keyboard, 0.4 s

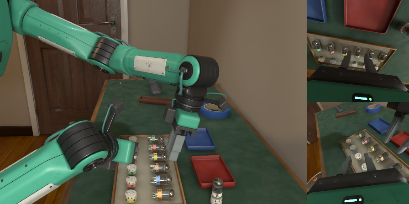R -64 362 602, 29 52 81, 94 0 -34, 39. L 50 358 594, -25 97 -1, 6 1 -100, 38. Camera 425, 0 36 93, 100 -1 0

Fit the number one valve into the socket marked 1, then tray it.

R> d1 f3 w3
